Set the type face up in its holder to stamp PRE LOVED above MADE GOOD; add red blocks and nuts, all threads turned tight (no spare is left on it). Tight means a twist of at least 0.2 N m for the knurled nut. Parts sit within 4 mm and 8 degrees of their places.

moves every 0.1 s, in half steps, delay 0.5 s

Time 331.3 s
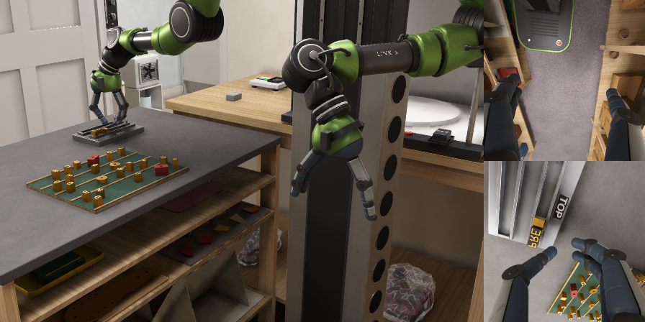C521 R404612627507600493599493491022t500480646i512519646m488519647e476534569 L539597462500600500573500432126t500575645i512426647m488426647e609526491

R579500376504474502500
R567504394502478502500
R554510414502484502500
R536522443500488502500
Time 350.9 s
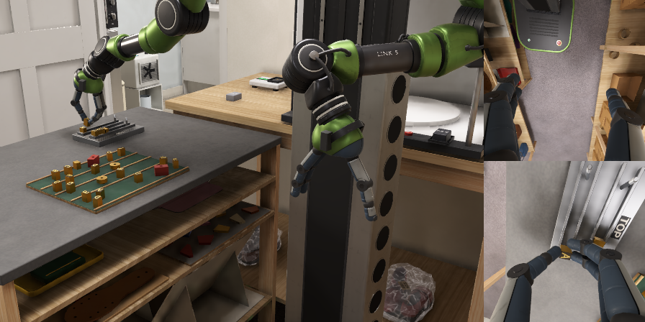C521 R379613647486598511596516478010t500487645i512512645m488516647e462529581 L539597461500600500573500432126t500575645i512426647m488426647e609526491

R506508496
R506506496498500498500
R504504496496500494500
R498504500490500486500t500503499m500493497
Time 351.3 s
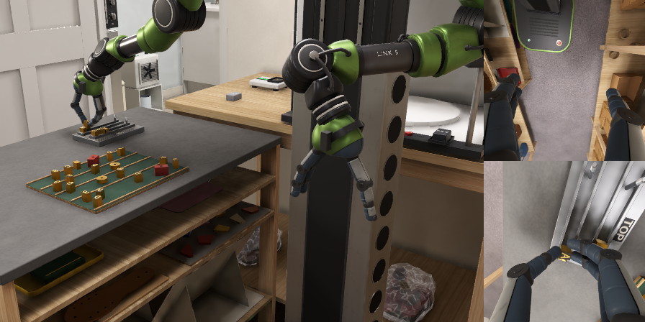C521 R379616647487599510596515478010t500487645i512512645m488516647e460528583 L539597462500600500573500432126t500575645i512426647m488426647e609526491

R494506502485498478500
R492508502481498475500
R490508502483500474500
R492506500487500480500
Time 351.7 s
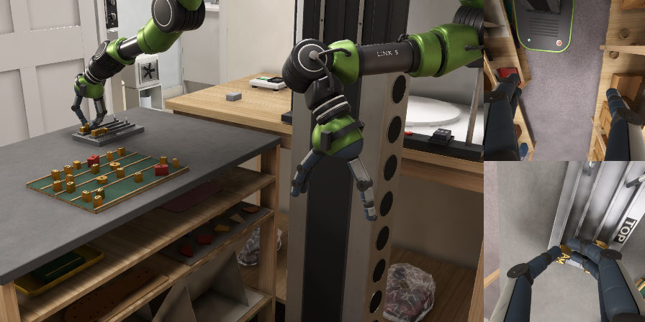C521 R380618647488599510597514478010t500487645i512512645m488516647e460527584 L539597461500600500573500432126t500575645i512426647m488426647e609526491

R496502498492500486500
hold
R502498496
hold
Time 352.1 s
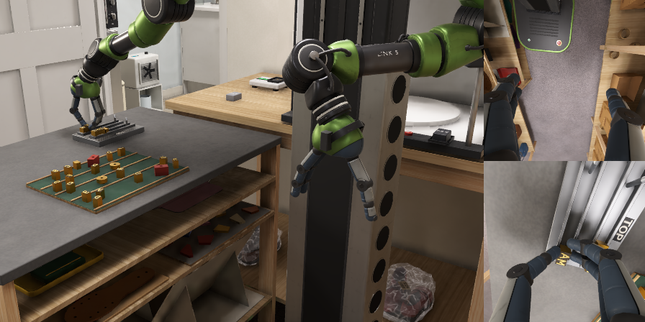C521 R379619647501600500598499478011t500486645i512512645m488515646e451521592 L539597462500600500573500432126t500575645i512426647m488426647e609526491

hold
R502498498
Rt500502499m500497499
Rt500499500m500499500
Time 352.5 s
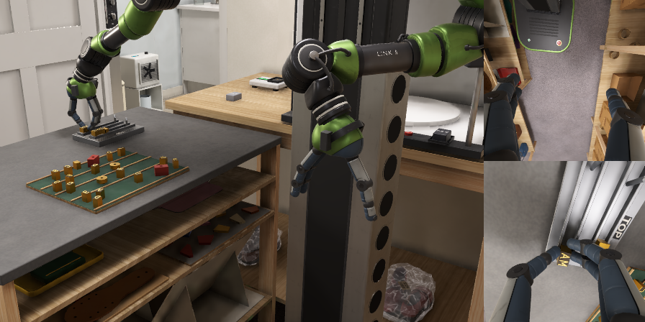C521 R378620647507600497597493478011t500486646i512512645m488515646e445516596 L539597462500600500573500432126t500575645i512426647m488426647e609526491

Rt500498500i500502500m500502500
Rt500497500i500503500m500503500
Rt500497500i500504500m500504500
Rm500502500
Rt500497500i500502501
